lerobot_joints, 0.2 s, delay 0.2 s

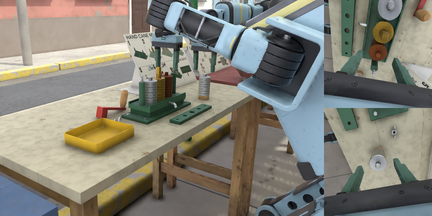R joints 146 50 -109 112 105 -84 -29, 476 -242 939, -1 1 -100, 100 -6 -1, 70. L joints 140 0 -100 68 -69 88 -28, 546 -44 970, 0 0 -100, 100 -6 0, 70. Torso joints 346. Base. Camera -99 1039 1201, 50 -81 -30, -85 -53 1
{"right_j1.pos": 146.0, "right_j2.pos": 50.2, "right_j3.pos": -108.8, "right_j4.pos": 111.7, "right_j5.pos": 105.4, "right_j6.pos": -84.5, "right_j7.pos": -28.6, "right_grip.pos": 63, "left_j1.pos": 139.5, "left_j2.pos": 0.3, "left_j3.pos": -100.0, "left_j4.pos": 67.6, "left_j5.pos": -69.4, "left_j6.pos": 88.2, "left_j7.pos": -28.0, "left_grip.pos": 63, "t1.pos": 346.2, "forward.pos": 0.0, "left.pos": 0.0, "turn_left.pos": 0.0}

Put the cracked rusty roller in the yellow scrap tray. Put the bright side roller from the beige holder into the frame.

{"right_j1.pos": 145.7, "right_j2.pos": 51.0, "right_j3.pos": -109.0, "right_j4.pos": 111.8, "right_j5.pos": 104.5, "right_j6.pos": -84.7, "right_j7.pos": -29.2, "right_grip.pos": 63, "left_j1.pos": 139.1, "left_j2.pos": 0.5, "left_j3.pos": -100.1, "left_j4.pos": 68.1, "left_j5.pos": -69.8, "left_j6.pos": 87.6, "left_j7.pos": -27.8, "left_grip.pos": 63, "t1.pos": 346.2, "forward.pos": 0.0, "left.pos": 0.0, "turn_left.pos": 0.0}
